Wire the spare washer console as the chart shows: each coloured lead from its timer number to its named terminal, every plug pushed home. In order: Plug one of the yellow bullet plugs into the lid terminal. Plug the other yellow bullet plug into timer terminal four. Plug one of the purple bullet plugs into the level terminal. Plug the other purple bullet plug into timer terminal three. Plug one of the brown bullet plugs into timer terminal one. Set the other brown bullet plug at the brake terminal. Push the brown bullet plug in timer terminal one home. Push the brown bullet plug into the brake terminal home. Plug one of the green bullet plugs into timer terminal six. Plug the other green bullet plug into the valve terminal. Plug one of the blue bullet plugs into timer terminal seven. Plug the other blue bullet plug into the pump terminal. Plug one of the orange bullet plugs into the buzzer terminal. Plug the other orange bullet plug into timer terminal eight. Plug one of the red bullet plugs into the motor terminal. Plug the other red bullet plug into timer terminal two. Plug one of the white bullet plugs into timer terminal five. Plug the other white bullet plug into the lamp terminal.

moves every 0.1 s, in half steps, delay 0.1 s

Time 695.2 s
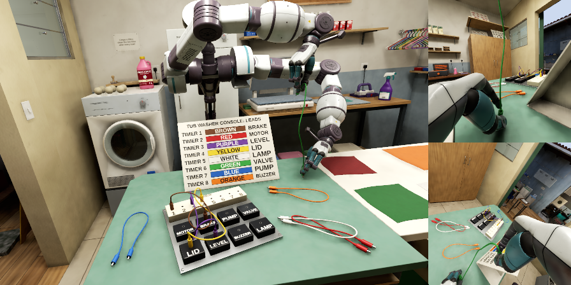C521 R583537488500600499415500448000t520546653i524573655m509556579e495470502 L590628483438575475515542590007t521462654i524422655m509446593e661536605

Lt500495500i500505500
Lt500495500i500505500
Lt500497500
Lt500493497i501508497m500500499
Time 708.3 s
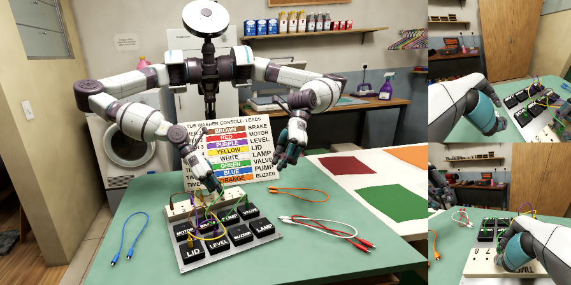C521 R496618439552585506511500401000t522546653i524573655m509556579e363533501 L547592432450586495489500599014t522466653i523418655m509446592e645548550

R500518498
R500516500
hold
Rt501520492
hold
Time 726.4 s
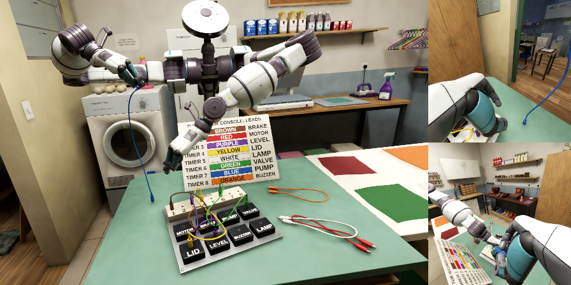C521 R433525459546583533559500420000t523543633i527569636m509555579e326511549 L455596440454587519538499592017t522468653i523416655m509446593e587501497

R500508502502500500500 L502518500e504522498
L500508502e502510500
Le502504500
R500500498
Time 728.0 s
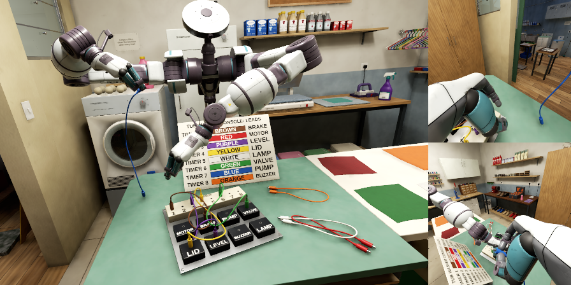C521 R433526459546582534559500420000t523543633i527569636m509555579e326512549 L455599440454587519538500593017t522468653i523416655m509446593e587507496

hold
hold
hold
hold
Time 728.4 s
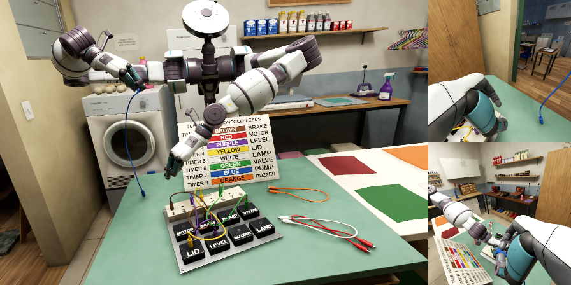C521 R433526459546582534559500420000t523543633i527569636m509555579e326512549 L455599440454587519538500593017t522468653i523416655m509446593e587507496

hold
hold
L490508503502500500500
L477518509506500498500
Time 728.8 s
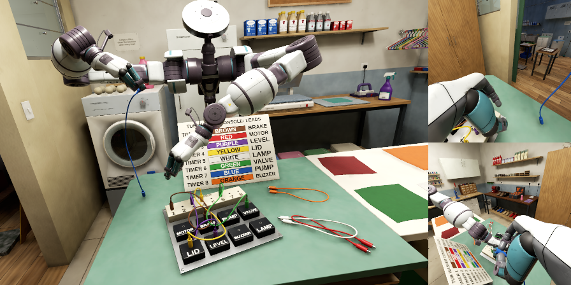C521 R433526459546582534559500420000t523543633i527569636m509555579e326512549 L455599440454587519538500593017t522468653i523416655m509446593e587507496

L457536518510500497500e451506481
L439550523516502497500e433516476
L426562528518502495500e431554474
L422566528518500495500e429566476
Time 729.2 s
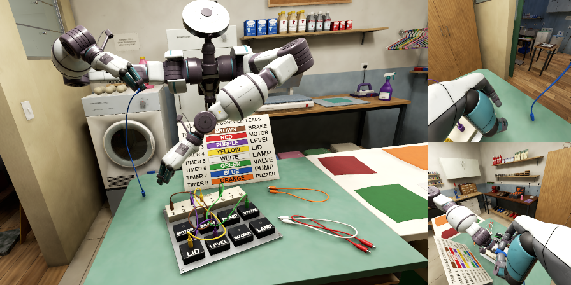C521 R433526459546582534559500420000t523543633i527569636m509555579e326511549 L445608445456585528539490592017t522468653i523416655m509446593e577509492

L420566530516500497500
L422556526514502497500
L435548523510502497500
L447534515504500498500e446526493
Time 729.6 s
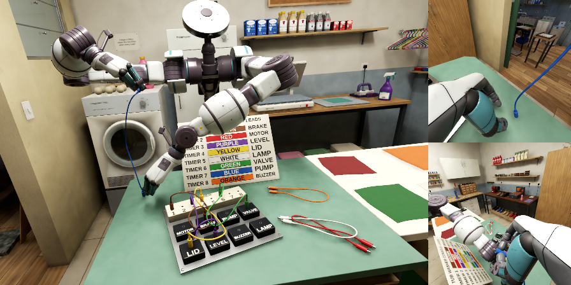C521 R433526459546582534559500420000t523543633i527569636m509555579e326512549 L428622451459583539539477589017t522468653i523416655m509446593e562522488

L464522508e462512496
L476516507e474510499
L486510503e486508499
L490504501e490504499
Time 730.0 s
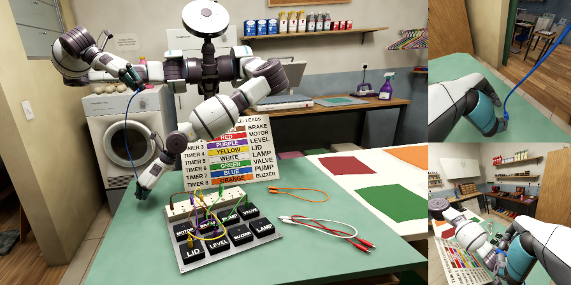C521 R433526459546582534559500420000t523543633i527569636m509555579e326511549 L421626453460583540539476589017t522468653i523416655m509446593e553526487

Le496502500
hold
hold
hold
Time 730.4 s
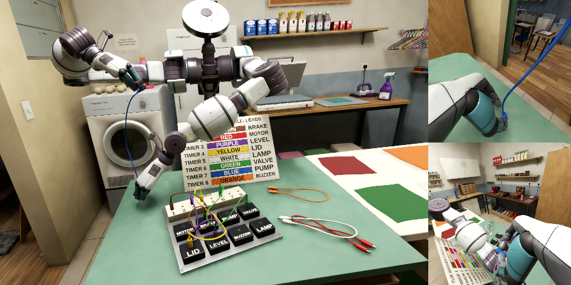C521 R433526459546582534559500420000t523543633i527569636m509555579e326511549 L420627454460583539539477589017t522468653i523416655m509446593e551527487

hold
hold
L500502504504498508500t500496500i500503500
L499506510507496518500t500494500i500505500
L501508512509494523500i501505500
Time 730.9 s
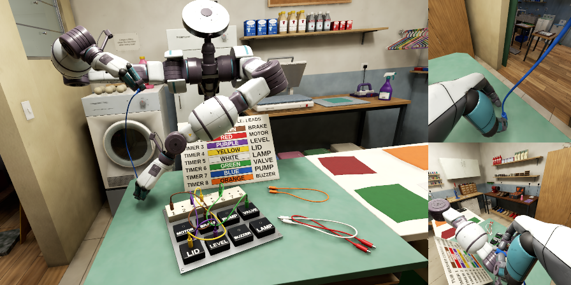C521 R433526459546582534559500420000t523543633i527569636m509555579e326511549 L420626454458581540539477589016t522467653i523416655m509446593e553528487

L503506510507494520500t500495500i501506500
L502504506505496512500t500496500i501505500
Lt500496500i500505500
Lt499496500i500505500
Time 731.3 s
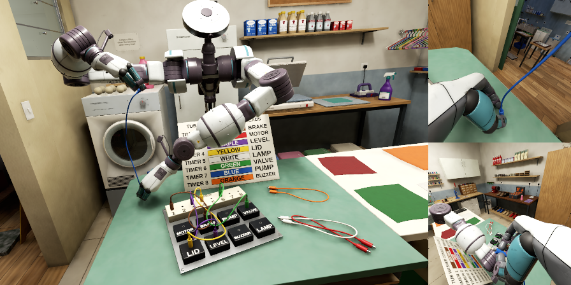C521 R433526459546582534559500420000t523543633i527569636m509555579e326511549 L420628456446573542539477589006t522461653i524423655m509446593e559536489

Lt499496500i500505500
Lt500495500i501506500
Lt501496498i501505498
Lt501488496i502512495m500500497
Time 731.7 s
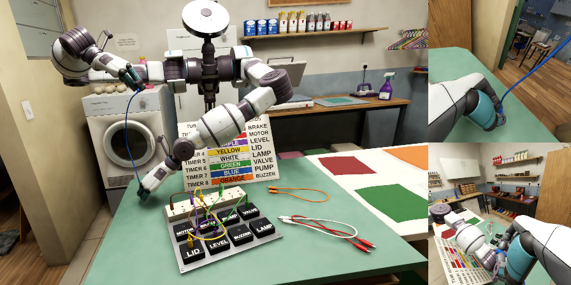C521 R433526459546582534559500420000t523543633i527569636m509555579e326511549 L419627456446573542538477589000t521458654i524428656m509446593e559536489

Lt502481493i503518492m500501496
Lt502480493i503519493
Lt503480493m500500496
Lm500500496
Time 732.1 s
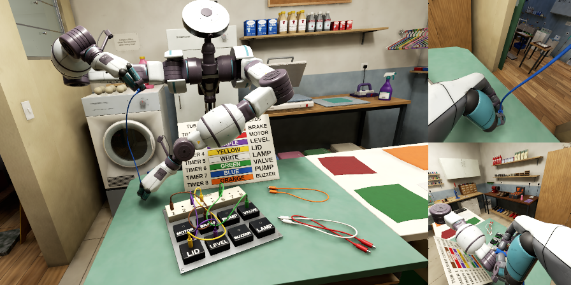C521 R433526459546582534559500420000t523543633i527569636m509555579e326511549 L419627456446573542538477589000t520456653i524429654m509447589e559536489

Lt504481494m500500496
Lm500500496
hold
Lm500500496
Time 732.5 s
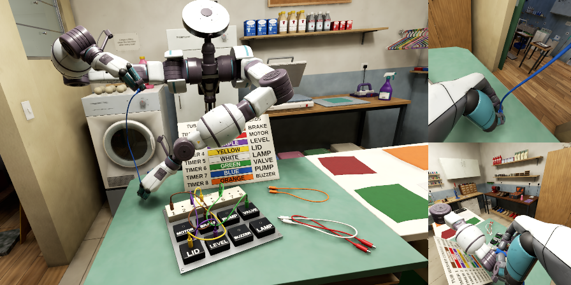C521 R433526459546582534559500420000t523543633i527569636m509555579e326511549 L419627456446573542538477589000t520456653i524429655m509446584e559536489

hold
R500502502
R494512508498500504500 L502498500t505481494m500499498
R487526515494502508500 L504492500
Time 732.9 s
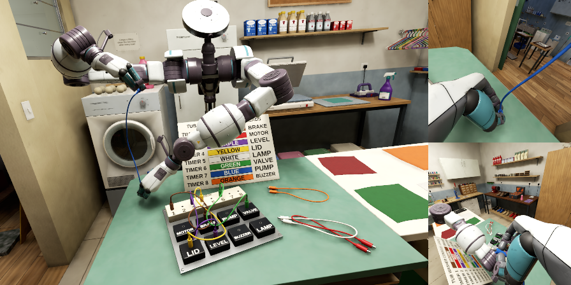C521 R433526459546582534559500420000t523543633i527569636m509555579e326511550 L419627456446573542538477589000t520456653i524429655m509446580e559536489

R476548533489502513500 L506484502e506484498
R467570546485504519500 L508474504e510476499
R459586554483504525500 L512460505e518470499
R457596556483504527500 L518446503498500500500e526462501
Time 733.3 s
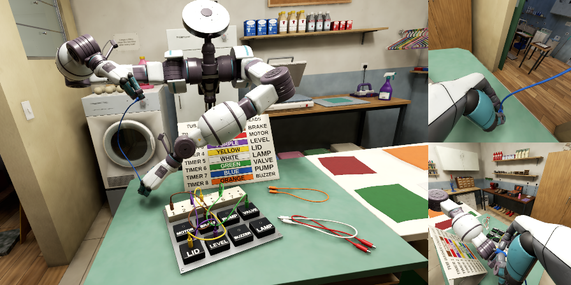C521 R426539466536590525557500418000t523543633i527569636m509555579e322516563 L421623456445573542538477589000t521456653i524429655m509445579e562531489

R461604552483504527500 L526434503498500498500e532448504
R465608546483504525500 L528420504496498496500e532436504
R472612535485504523500 L530410506494494492500e532426506
R477618525487504523500 L528402507491492487500e524416507
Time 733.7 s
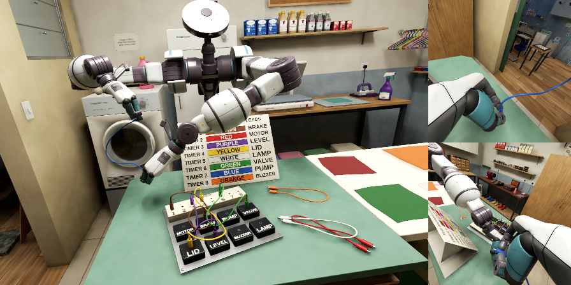C521 R418559475521597514555500416000t523543633i527569636m509555579e319520576 L425610457446574540537478590000t521456653i524429655m509445579e567522489

R485618509487502519500 L522394505487488481500e511402511
R496620496489502515500 L518396507485486477500e495394512
R505620480493502512500 L514394507486482471500e477382515
R510622470493502510500 L510394507484480467500e457376518
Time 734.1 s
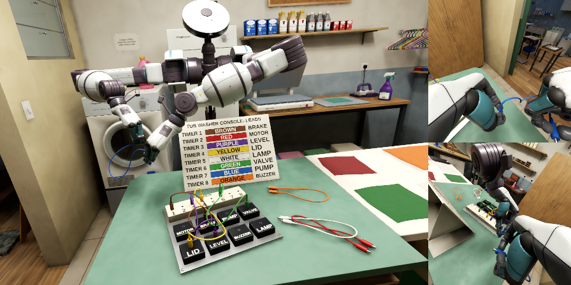C521 R415585477507600505553500415000t523543633i527569636m509555579e318522580 L431589458453584528526483595000t521456653i524429655m509445579e571502491

R514618461494502508500 L504390506484480465500e438364527
R516616457496500506500 L498394506486478463500e422370532
R517606451496500504500 L488394505486478461500e406378537
R517602451 L482406505488480461500e402400537
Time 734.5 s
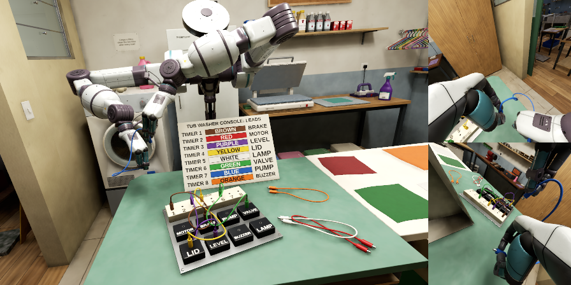C521 R417611469501600502553501415000t523543633i527569636m509555579e321524565 L434566458471595511507491599000t521456653i524429655m509445579e560475497

R514576455 L476412503490482465500e406428531
R512550465 L474424499494484470500e421468516
R507530478 L478450501497488478500t505481493m500499500e442510495
R505514486 L484466501497492484500e462520490
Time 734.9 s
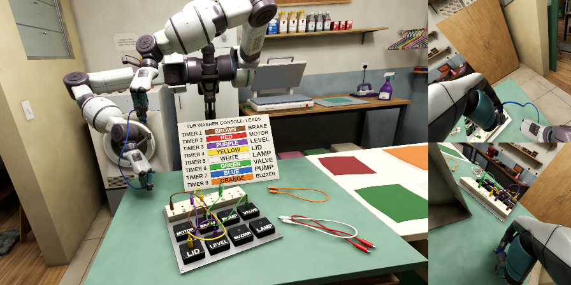C521 R420628461500600501553501415000t523543633i527569636m509555579e326527550 L431548458494600501492498600000t521456653i524429655m509445579e542461503

R502504492 L492482500e478514493
L498496502
hold
hold
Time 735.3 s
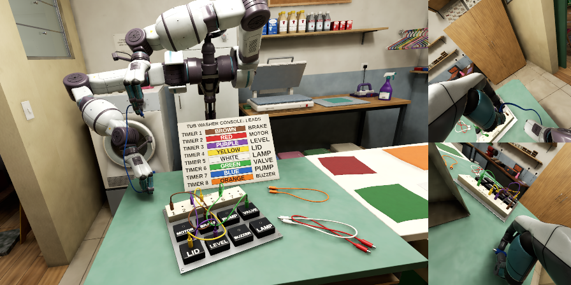C521 R421630459500600501553500415000t523543633i527569636m509555579e327528548 L429543458501600500489500599000t521456653i524429655m509444579e537463501

hold
Rt502505498i501495497
R500500498t500501500i500499500
Rt500499500i500501500
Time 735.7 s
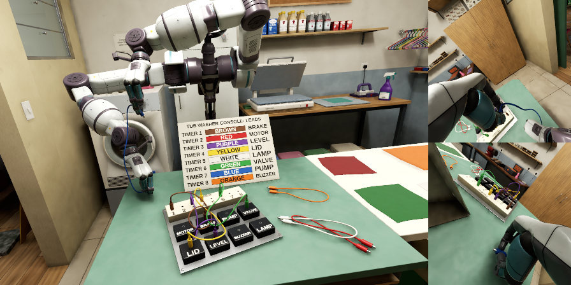C521 R421630459500600501553500415000t523543633i527569636m509555579e327528549 L429543458501600500489501599000t521456653i524429655m509444579e537463501

hold
R504498502t500499500i500501500 L500494500e500504498
R508496504t500497500i499504500m500499504 L500490500e504514492
R517496511t501494500i499508500m500500507 L500490500e507518490
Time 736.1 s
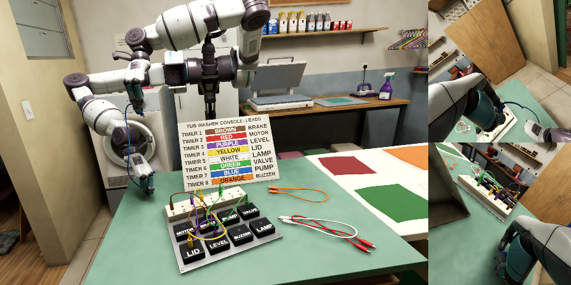C521 R421630459500600501553500415001t523542634i527570636m509555579e327528548 L429542458501600500489501599000t521456653i524429655m509444579e537464501

R531492518t501492500i499510499m500500507 L500488498e507518490
R552492535t501490500i499511499m500500508 L500492500e507522488
R570480546500502500500t500493500m500500507 L500486500e505518490
R574474570502508496500t500497500m500500505 L500488500t506481494e502516492
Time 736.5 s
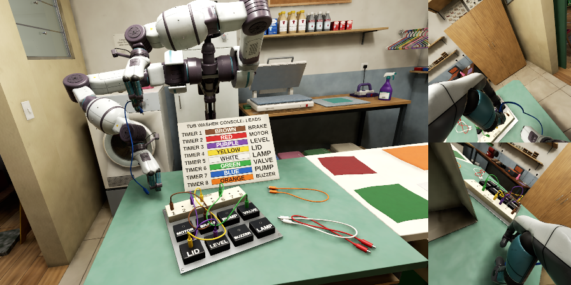C521 R432627466501600500552500415018t524531633i526584635m509554590e328528546 L429539458501600499489501599000t521456653i524429655m509444579e539468498

R561474589504516492500t500501500m500500503 L502494500e503518490
R515464597507528486500 L500492502500498500500e500508496
R465462594507536482500 Le496506498
R418468568507540478500 L496498504
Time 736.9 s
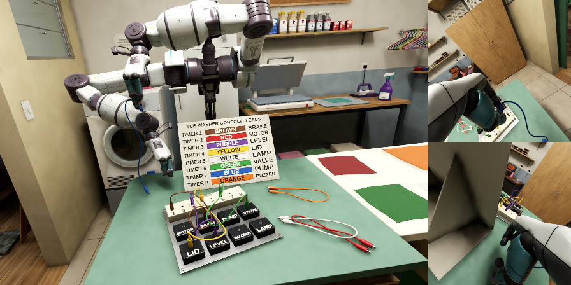C521 R437620486510599503535500406017t524532633i526585635m509554593e323528558 L429538457501600500488500599000t523456653i524429655m509444579e539471497

R386474538507542476500
R374478527505544474500
R378480527503546474500e487466668
R399486515501546476500e497480632
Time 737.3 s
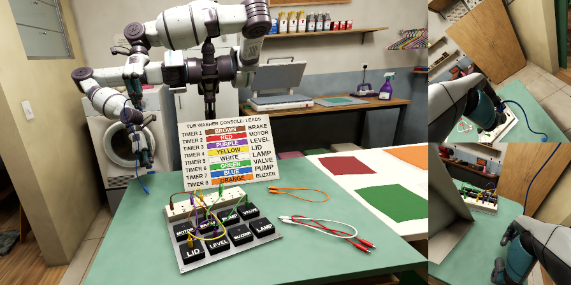C521 R415615493527596501507500400017t524532633i526585635m509554593e318522585 L428538458501600500488500599000t523456653i524429655m509444579e539471497

R420494494499542478500e503498584
R428502454499536480500
R426506418497530484500
R431508404497526488500
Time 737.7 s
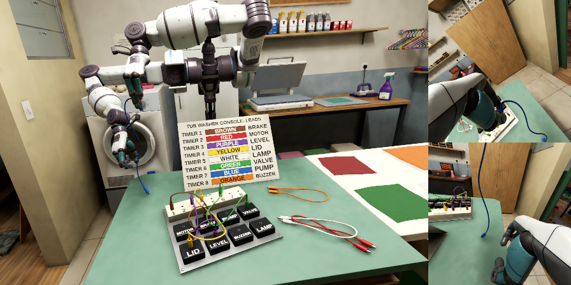C521 R396614485543590489475501403017t524532633i526585635m509554593e318521603 L429538458501600500488501599000t523456653i524429655m509444579e539471497

R441508409497522490500 Lt502481493
R460504434496516494500
R476502461496510496500
R489500481
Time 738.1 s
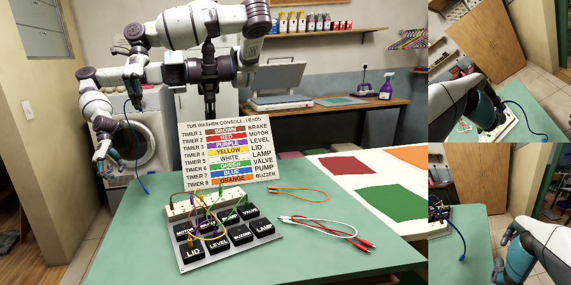C521 R386615469547587482463501407017t524532633i526585635m509554593e317522595 L429538457501600500488500599000t523456653i524429655m509444579e539471497

R496500494
hold
hold
hold
